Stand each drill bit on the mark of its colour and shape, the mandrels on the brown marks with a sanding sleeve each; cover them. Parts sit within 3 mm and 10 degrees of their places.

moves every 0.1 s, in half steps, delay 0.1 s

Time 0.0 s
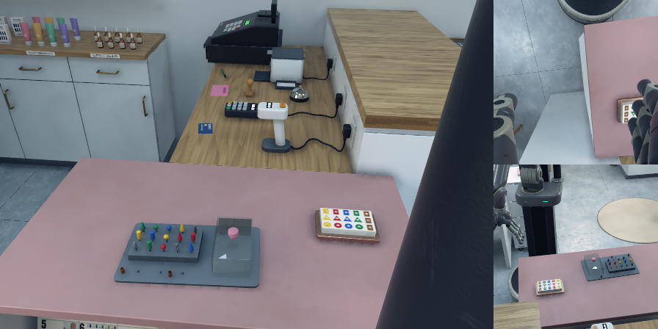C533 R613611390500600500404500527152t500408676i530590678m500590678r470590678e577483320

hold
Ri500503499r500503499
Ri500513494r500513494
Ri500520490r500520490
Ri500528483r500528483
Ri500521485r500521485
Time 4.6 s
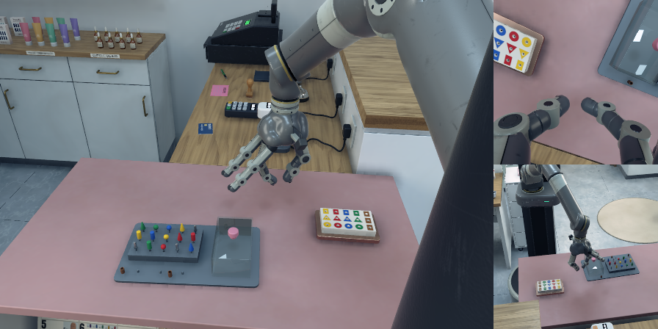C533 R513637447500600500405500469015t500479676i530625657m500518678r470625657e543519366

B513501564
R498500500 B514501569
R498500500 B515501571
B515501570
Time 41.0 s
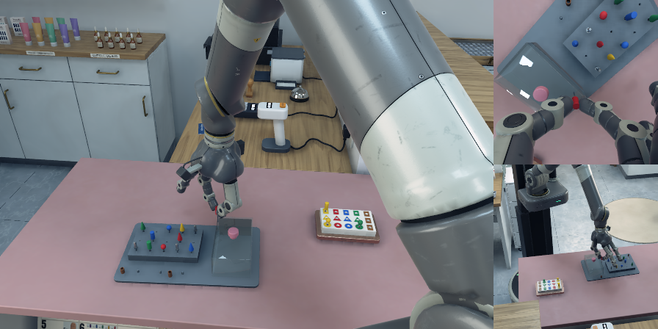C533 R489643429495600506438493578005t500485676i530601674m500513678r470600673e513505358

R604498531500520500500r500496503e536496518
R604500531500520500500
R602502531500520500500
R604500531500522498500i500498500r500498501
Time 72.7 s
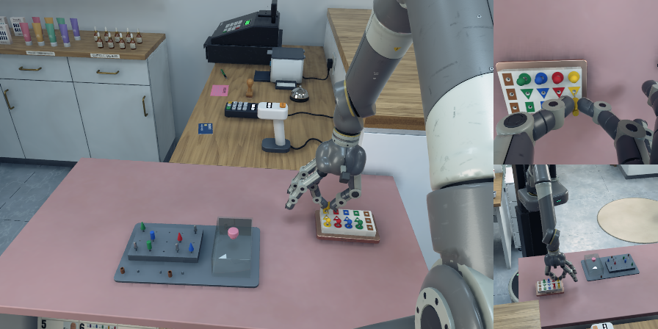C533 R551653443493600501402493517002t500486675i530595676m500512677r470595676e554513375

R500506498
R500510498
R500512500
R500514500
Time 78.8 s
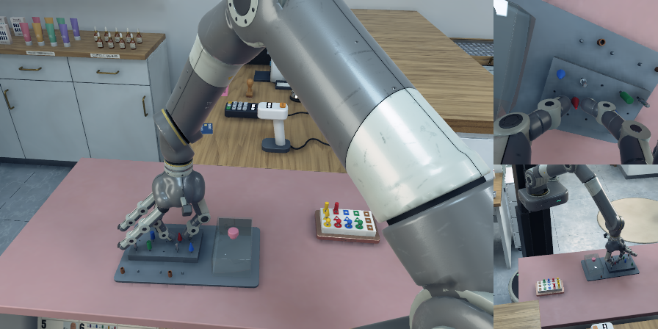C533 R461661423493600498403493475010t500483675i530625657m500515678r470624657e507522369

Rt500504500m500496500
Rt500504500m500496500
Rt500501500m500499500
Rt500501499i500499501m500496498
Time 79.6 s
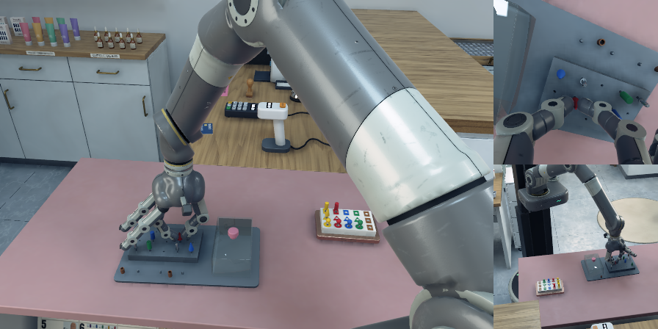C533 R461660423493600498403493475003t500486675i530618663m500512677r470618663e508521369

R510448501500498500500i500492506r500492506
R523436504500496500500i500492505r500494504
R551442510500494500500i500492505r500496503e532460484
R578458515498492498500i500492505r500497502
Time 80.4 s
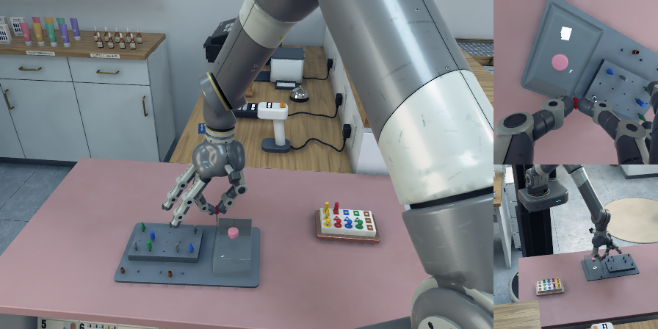C533 R488644429493600498406493466003t500486675i530600674m500512677r470607671e526507366

R601500521498492500500i500498501r500498501
R601498521498492498500i500498501r500497501
R603500521500492498500r500497502
R601502521500492500500
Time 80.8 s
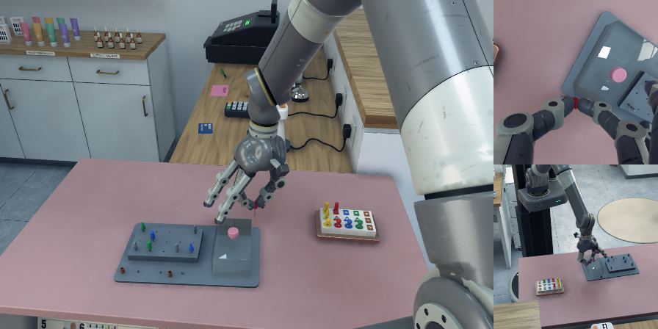C533 R511644433494600497409493460003t500486675i530598675m500512677r470602673e538506368

R601500521500492500500i500499500r500496502
R603500521500492498500r500499500
R601500521500492498500i500498500e545504507
R601500519500492500500i500498501r500499500e547506507
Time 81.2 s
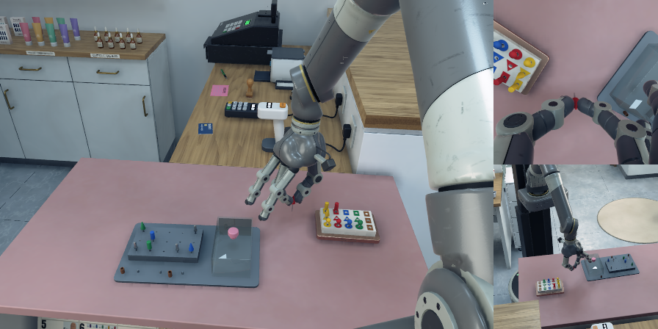C533 R533644438494600497411493454003t500486675i530596676m500512677r470600674e550507370

R595500518500492500500r500497501e547508505
R589504518500492500500e545512507
R574512516500494500500r500496501e537516510
R560524511500494498500
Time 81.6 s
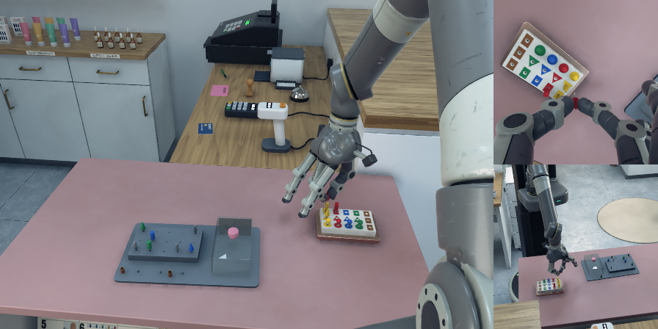C533 R552645441494600496414493449003t500486675i530595676m500512677r470596676e560509372

R537532508
R517534504502498500500
R504528502
R500518498
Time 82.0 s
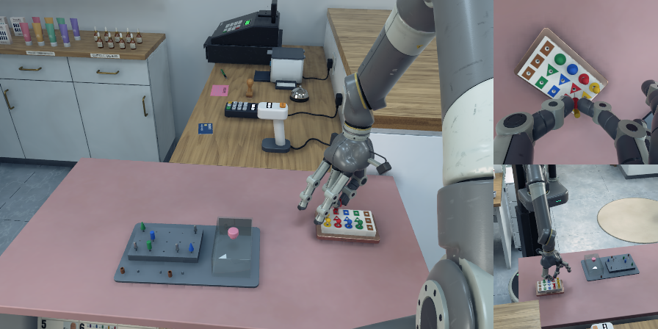C533 R558652443494600496415493447003t500486675i530595677m500512677r470594676e563514375

R500508500
R500502500
hold
hold
R498502500
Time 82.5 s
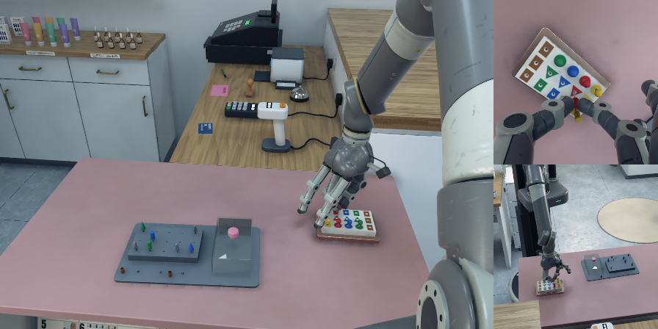C533 R558653443494600497415493447003t500486675i530595677m500512677r470594676e563514375

R498504498
R500508498
R500512500
R500514502
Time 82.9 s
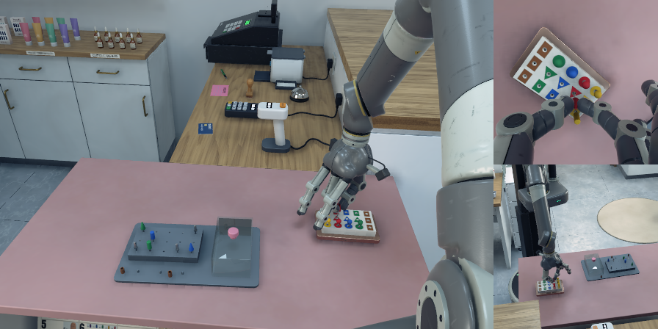C533 R558655442494600497415493447003t500486675i530595677m500512677r470594676e563515376

R500516500
R500514498
R500512498
hold
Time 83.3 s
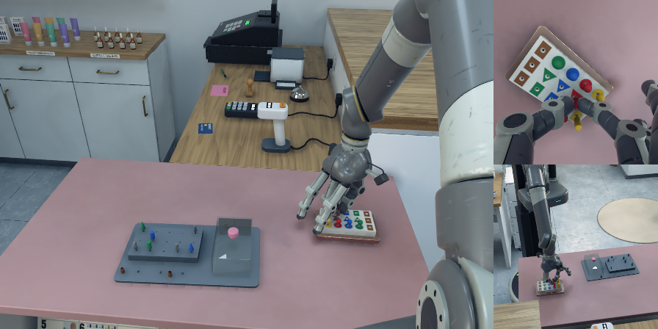C533 R558658442494600497415493447003t500486675i530595677m500512677r470594676e563517377

R500502500
hold
hold
hold
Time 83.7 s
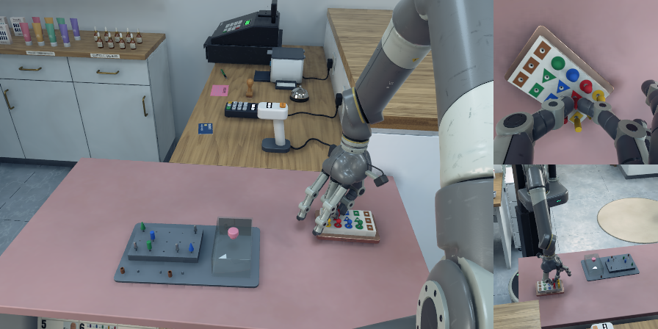C533 R558658442494600497415493447003t500486675i530595677m500512677r470594676e563517377

hold
Rt500503499m500495499
Rt500501500m500499500
Rt500498500m500501500
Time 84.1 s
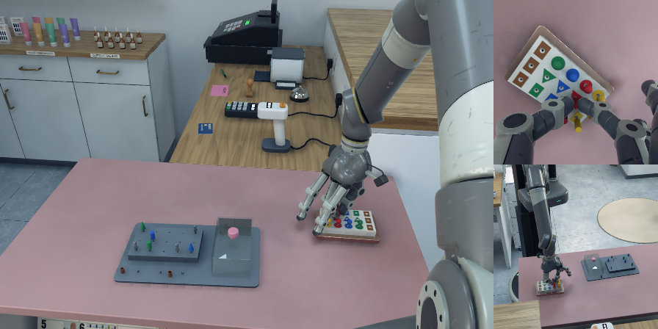C533 R558658442494600497415493447004t500485675i530595677m500512678r470594676e563517377

Rt500497500m500503500
hold
Rt500498500i500502499r500502499
Rt500498500i500515492m500502500r500514493
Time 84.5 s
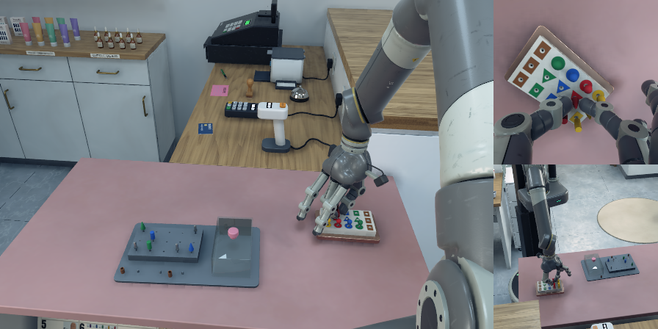C533 R558658442494600497415493447009t500483676i530595676m500515678r470594676e563517377

Rt500498500i500520488m500502500r500517491
R500492500i500520487r500520488
R500478500i500515489r500514491
R492460499i500511492m500501500r500511492
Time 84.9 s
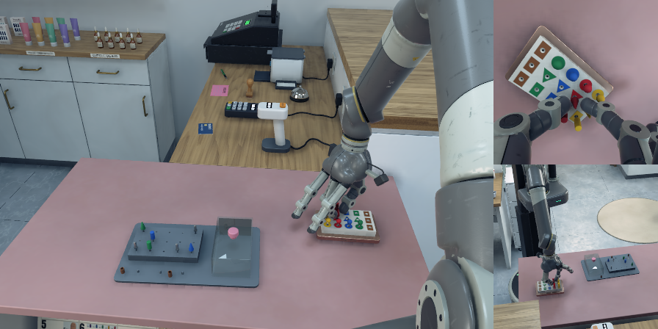C533 R558656442494600497415493447013t500481676i530617663m500517678r470616664e563516376

R477444493r500508493
R452450485498498500500i500503497r500506495
R423470476i500501499
R404488470498498500500i500501499
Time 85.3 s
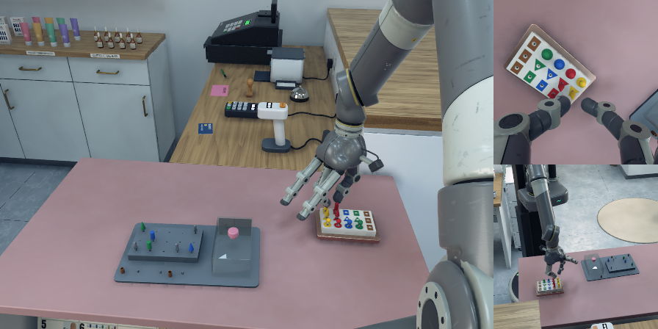C533 R547647439494600496416493446013t500481676i530623658m500517678r470624657e558509371

R400496469500498500500
R400498467500498500500
R400498469500498500500e443490490
R398500469
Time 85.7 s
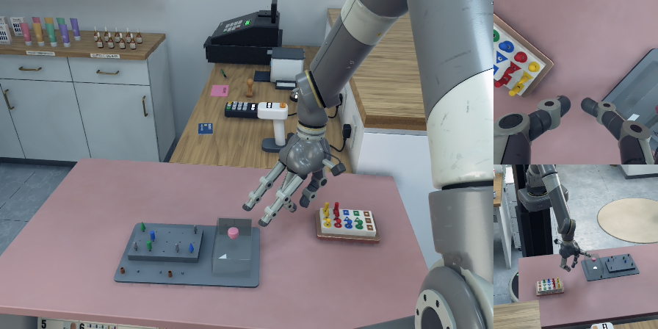C533 R525646432494600496417493445013t500481676i530624657m500517678r470625657e547506369

R398500469500498500500
R400500469
R400500469500498500500
R400500467500496500500
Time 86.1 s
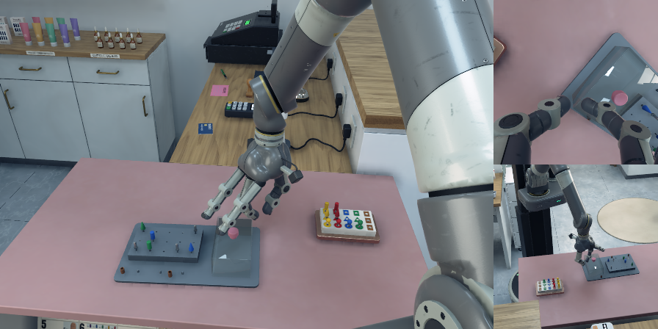C533 R503646426495600496417494444013t500481676i530624657m500517678r470625657e535505367

R400500467
R402500469498498502500
R406500472
R417504475
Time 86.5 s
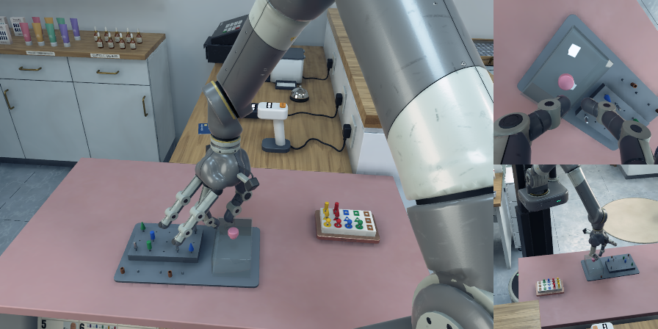C533 R481646419494600495418493443013t500481676i530624657m500517678r470625657e524507365

R429510478500498500500
R448520484e461516496
R467530490
R483530494
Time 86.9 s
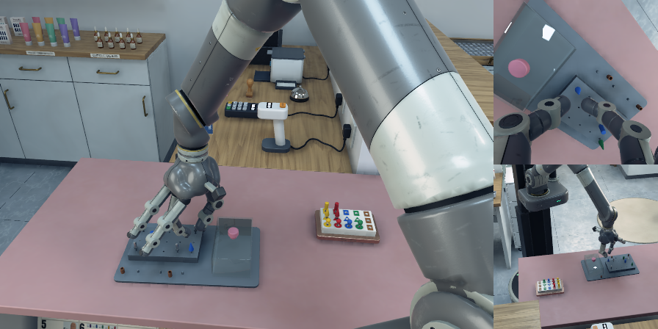C533 R469650415495600495419493442013t500481676i530624657m500518678r470625657e516511365

R496522498
R500512500
hold
hold
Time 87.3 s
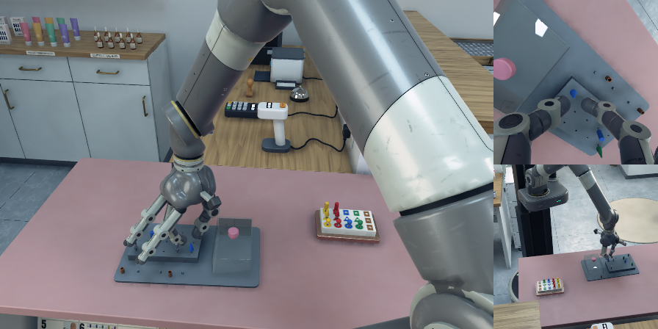C533 R468654415495600495419493442013t500481676i530624657m500517678r470625657e514512366

hold
R502510500
R502520502502498502500
R502528502
R500528500500500500500
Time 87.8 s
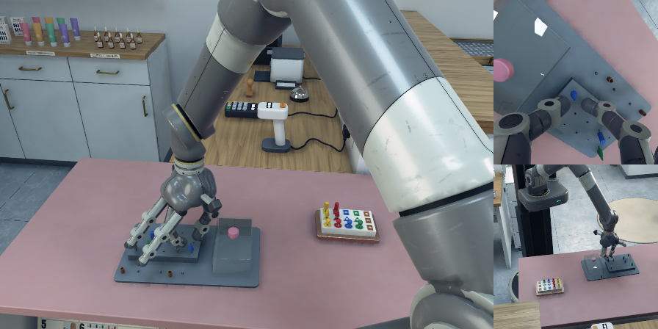C533 R468657415494600496419493442013t500481676i530624657m500517678r470625657e514514367

R500522500
R500514500
hold
hold
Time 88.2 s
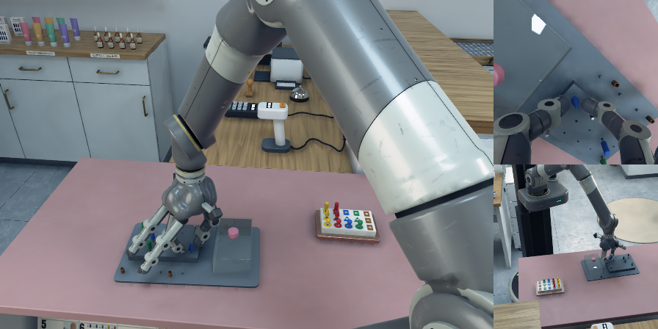C533 R468661415494600496419493442013t500481676i530624657m500517678r470625657e513517369

R500500498
hold
R500500500
hold
Rt500504500m500495500
hold
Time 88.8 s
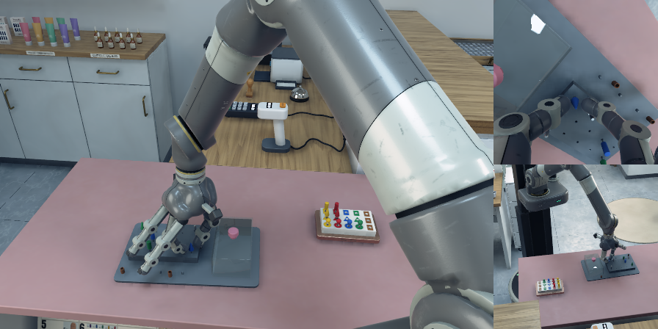C533 R468661415494600496419493442013t500481676i530624657m500517678r470625657e513517369

Rt500504500
Rt500504500m500495500
Rt500504500m500495500
Rt500501499m500497498r500499501
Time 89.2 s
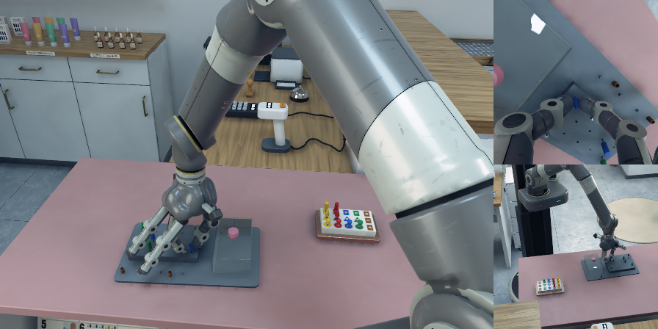C533 R468661415494600496419493442004t500485676i530624657m500513679r470625657e513517369

Rt500504498i500495504m500493496r500495504
Rt500507497i500493506m500489495r500493506
R500492500i500492506r500492506
R500476500i500492506r500492506
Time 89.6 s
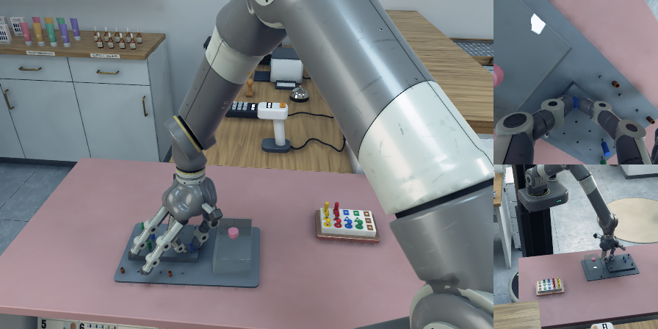C533 R468660415494600496419493442003t500486675i530618662m500512678r470618662e514516368

R504456502i500492506m500489496r500492506
R512436503i500492505r500492505
R533430508500502500500i500492505r500492505
R562436517t500507497i500492505r500492505
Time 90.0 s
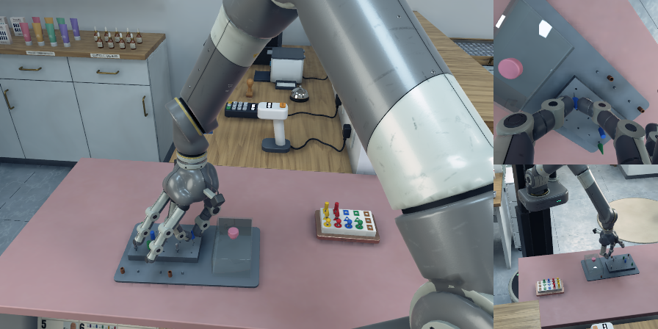C533 R472648416494600497419493442003t500486675i530608669m500511678r470608669e518508364

R585454525i500492505r500492505
R596472528498502500500i500492505r500492505
R600486529i500493504r500493504
R604494529500502498500
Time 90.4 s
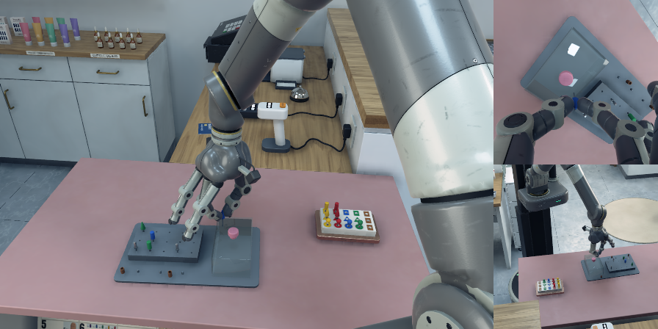C533 R492641422493600496418492443003t500486675i530599675m500511678r470599675e531502363

R604498531500502498500e543494505
R602500529500502500500
R602500529500502500500
R604500529
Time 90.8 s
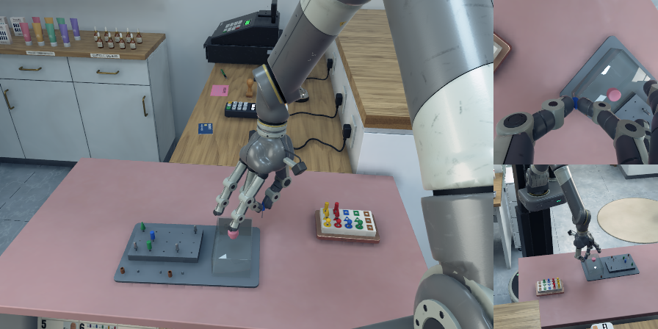C533 R515640428494600496417493444003t500486675i530597676m500511678r470597676e542501365

R604500529500502498500
R602502529500504498500
R602500531
R602500529500502500500
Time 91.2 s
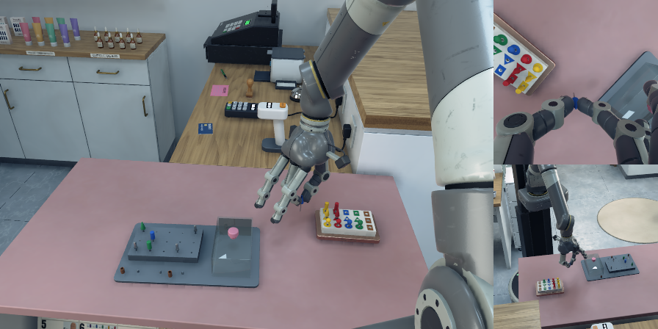C533 R537641434494600496416493446003t500486675i530597676m500511678r470597676e553503367

R600504529
R595512526500502500500
R581522523e532524517
R565534519
